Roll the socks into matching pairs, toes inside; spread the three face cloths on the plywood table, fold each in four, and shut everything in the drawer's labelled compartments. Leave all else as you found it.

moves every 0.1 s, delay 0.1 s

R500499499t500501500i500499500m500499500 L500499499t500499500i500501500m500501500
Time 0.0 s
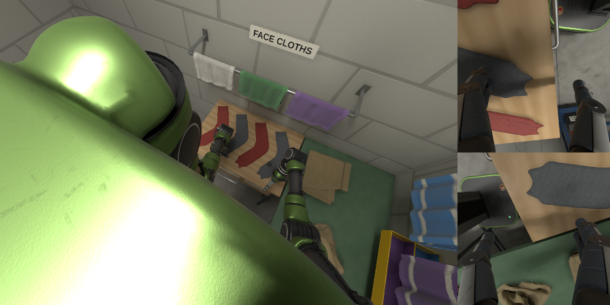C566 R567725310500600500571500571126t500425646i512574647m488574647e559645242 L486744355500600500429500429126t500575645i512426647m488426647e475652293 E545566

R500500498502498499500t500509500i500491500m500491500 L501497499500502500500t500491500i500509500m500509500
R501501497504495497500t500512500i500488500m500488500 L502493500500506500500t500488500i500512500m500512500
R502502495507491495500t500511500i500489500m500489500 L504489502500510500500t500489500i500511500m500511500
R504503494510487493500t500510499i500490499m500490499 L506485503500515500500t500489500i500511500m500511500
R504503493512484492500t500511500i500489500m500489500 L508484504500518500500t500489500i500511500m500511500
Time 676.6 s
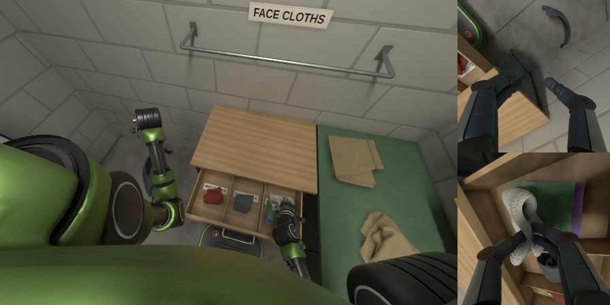C560 R564714288513594530463533413004t500483645i512504646m488504646e563640175 L413660364490599514441483579034t500526646i512475647m488475647e444655272 E514560

R496510487
R496510487499499501500
R496510488
R496510488498500501500
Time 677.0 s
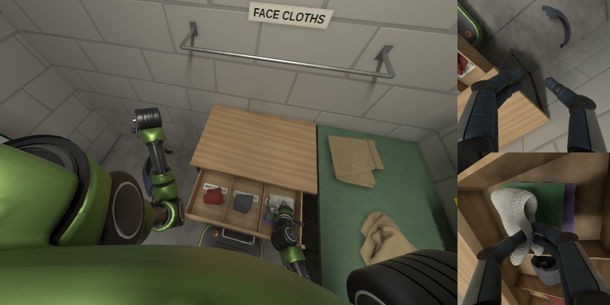C560 R563717285513595529463532413004t500483645i512504646m488504646e568639175 L413660364490599514441483579034t500526646i512475647m488475647e444655272 E514560

R496510488497501501500
R497510488497501501500
R497511489496501502500
R498511491496501502500
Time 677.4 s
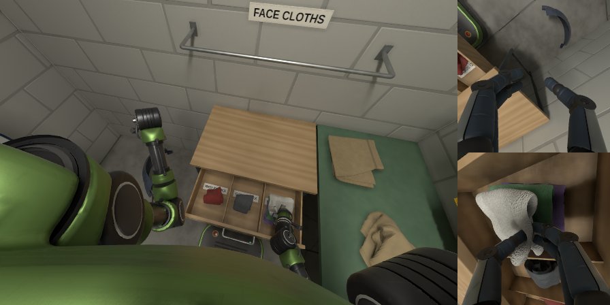C560 R562721280511596526462529412004t500483645i512504646m488504646e571638175 L413660364490599514441483579034t500526646i512475647m488475647e444655272 E514560

R498511493496501502500
R498509495497500501500
R499507497497500501500
hold
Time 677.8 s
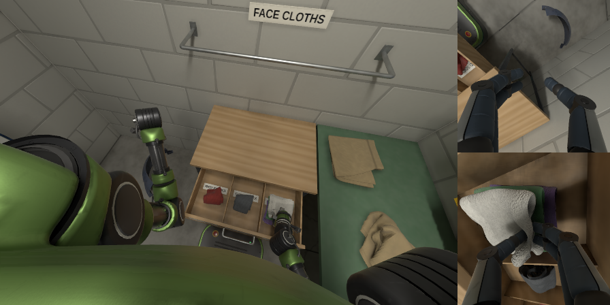C560 R561725278510597522460524411004t500483645i512504647m488504646e571638175 L413660364490599514441483579034t500526646i512475647m488475647e444655272 E514560

R500502499
R500501499
hold
hold
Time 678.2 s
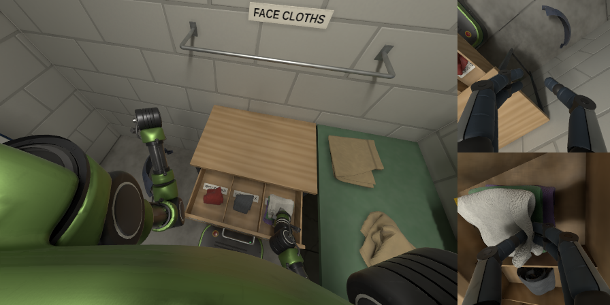C560 R561726277509597520460522411004t500483645i512504647m488504646e570639175 L413660364490599514441483579034t500526646i512475647m488475647e444655272 E514560

hold
hold
R499501499
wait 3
R499499499499500501500t500518492i500486493m500486493
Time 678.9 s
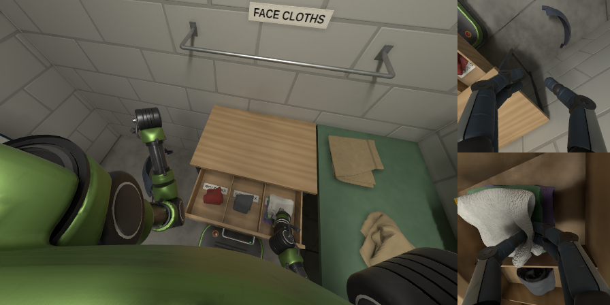C560 R561726277509598520460522411004t500483645i512504647m488504646e570639176 L413660364490599514441483579034t500526646i512475647m488475647e444655272 E514560

R499499498497501501500t500511495i500495496m500495496
R499498498496501502500t500497499i500512499m500513499
R499497498495501502500t500487501i500520500m500524500
R499497497495501502500t500484502i500524500m500524500
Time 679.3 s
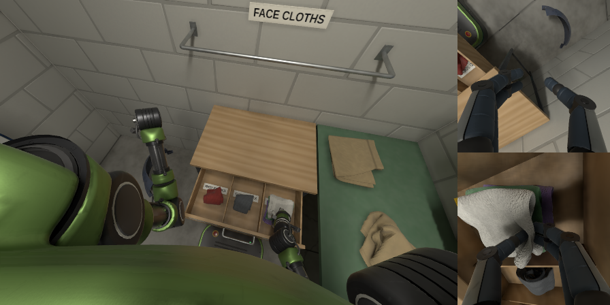C560 R560726277508598518459520411007t500483644i512507646m488507646e569639176 L413660364490599514441483579034t500526646i512475647m488475647e444655272 E514560

R498497497495500502500t500485502m500519501
R499497497495501503500t500489501i500510500m500508500
R499497498495501503500t500493500i500503500
R499498498495501503500
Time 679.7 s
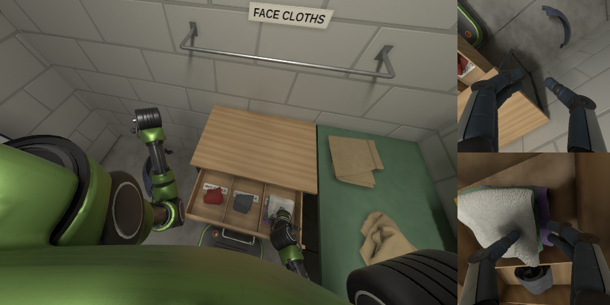C560 R560725276506599512458513410046t500467646i512530646m488530647e567640176 L413660364490599514441483579034t500526646i512475647m488475647e444655272 E514560

R499498498495500502500t500499500
R499499497496501502500t500501500
R499499497t500504500
R499500497t500505500
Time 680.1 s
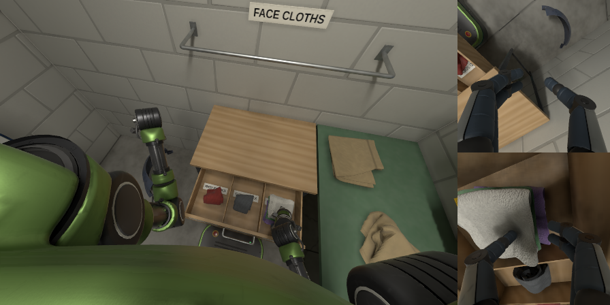C560 R560725275503600507457508410050t500463646i512530646m488530646e563640176 L413660364490599514441483579034t500526646i512475647m488475647e444655272 E514560

R499500497499501500500t500505500
R499500497t500504499
Rt500503499
R500500499500500500500
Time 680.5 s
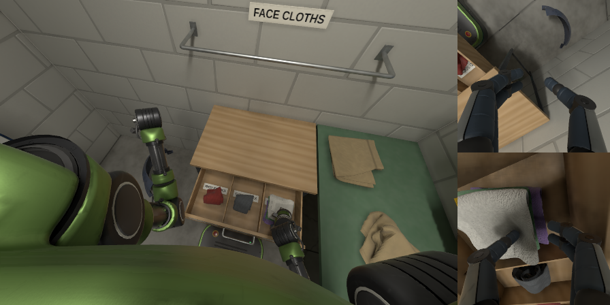C560 R559725275502600505456505410045t500468646i512530646m488530646e564640176 L413660364490599514441483579034t500526646i512475647m488475647e444655272 E514560

Rt500502500
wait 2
R500496499
R500493499t500500501
R500487500
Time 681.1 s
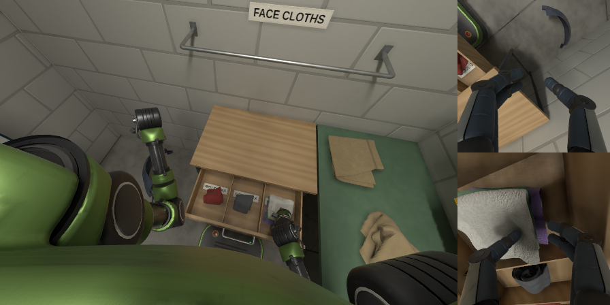C560 R559725274502600505456505410043t500470645i512530646m488530646e564640176 L413660364490599514441483579034t500526646i512475647m488475647e444655272 E514560

R500483501499500501500t500499500
R500481502
R500480503
R499479505498499500500t500499500
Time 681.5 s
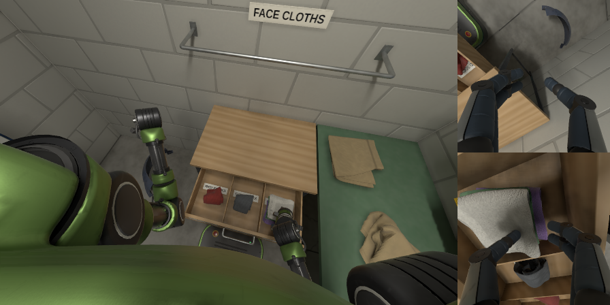C560 R559720275502600504456505410043t500470646i512530646m488530646e563640175 L413660364490599514441483579034t500526646i512475647m488475647e444655272 E514560

R498478507498499501500
R495477510498498501500
R492477512
R490478514499498501500
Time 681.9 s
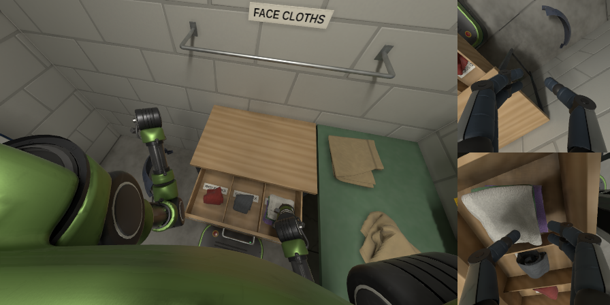C560 R558713277501600502457502410044t500469646i512530646m488530646e562640176 L413660364490599514441483579034t500526646i512475647m488475647e444655272 E514560

R490480514499498501500
R491483513
R493487510499499500500
R495492506
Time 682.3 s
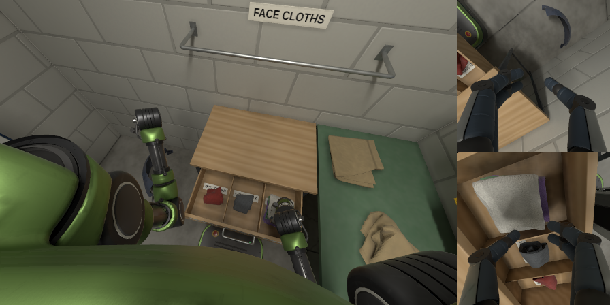C560 R555706282500600501459501409044t500469646i512530646m488530646e564643181 L413660364490599514441483579034t500526646i512475647m488475647e444655272 E514560

hold
hold
hold
R495499500501506505500t500504500i500496500m500496500
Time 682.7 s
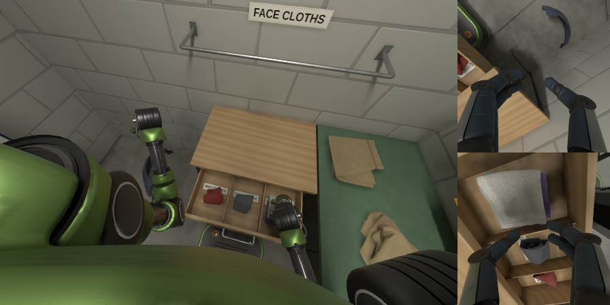C560 R554704283500600500459500409044t500469646i512530646m488530646e565644183 L413660364490599514441483579034t500526646i512475647m488475647e444655272 E514560

R489499502503512511500t500510500i500489500m500489500
R485498503504517514500t500505499i500496500m500497500
R483498503504518515500t500502500i500498500m500498500
R483498502503518515500t500502500i500499500m500499500
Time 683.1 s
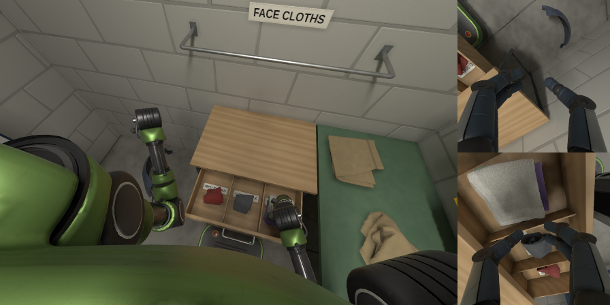C560 R552704284493600502452499412033t500475646i512525647m488525646e564644183 L413660364490599514441483579034t500526646i512475647m488475647e444655272 E514560

R483498502503518516500t500509498i500493499m500493499
R483498502503518516500t500503500i500497500m500497500
R483498502502518515500t500501500
R483498501502517515500t500507498i500494498m500494498
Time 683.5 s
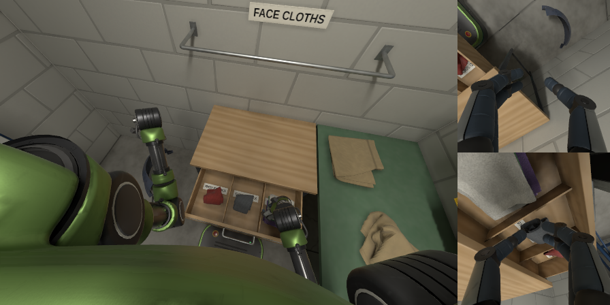C560 R545703285475596510434491426023t500481644i512520646m488521646e564644182 L413660364490599514441483579034t500526646i512475647m488475647e444655272 E514560

R483498501501516514500t500500501i500499500m500498500
R483498501501516514500t500504499i500496499m500497499
R483498501501516514500t500496501i500502501m500501501
R483498500501516514500t500497501m500501501
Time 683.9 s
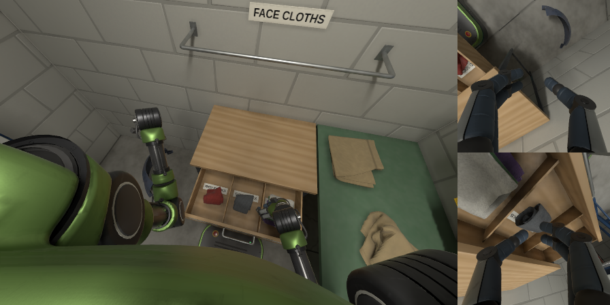C560 R539702286462591518423480440019t500482645i512518646m488518646e566644182 L413660364490599514441483579034t500526646i512475647m488475647e444655272 E514560

R483498499500515514500
R484498499500515513500
R484497498499515513500
R484497498499515513500
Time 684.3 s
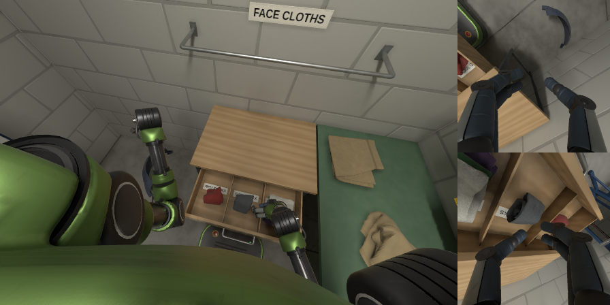C560 R534702287453585525418469452022t500480645i512519646m488519646e568643181 L413660364490599514441483579034t500526646i512475647m488475647e444655272 E514560

R484497497499514513500
R485497497499513512500
R485497496498513512500
R486497496498513512500
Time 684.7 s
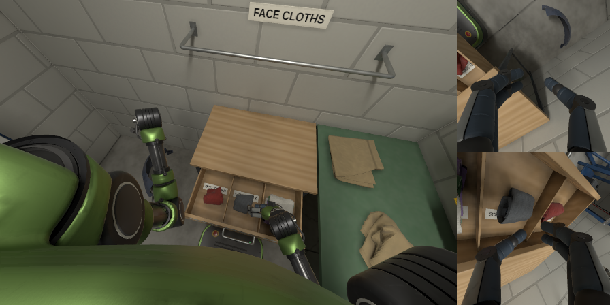C560 R527700286446577534417455469023t500479646i512519646m488519646e572642181 L413660364490599514441483579034t500526646i512475647m488475647e444655272 E514560

R486496495498513512500
R486496495498513511500
R486496494497513511500
R487497494497512511500
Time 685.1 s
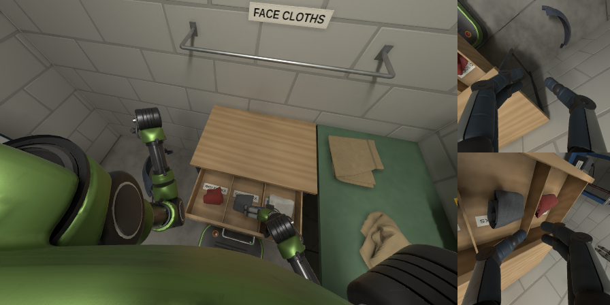C560 R523699285441570541420443483023t500479646i512519646m488519646e576641181 L413660364490599514441483579034t500526646i512475647m488475647e444655272 E514560

R488498493497512510500
R488498493497512510500
R488498493496512510500
R489497493496512510500
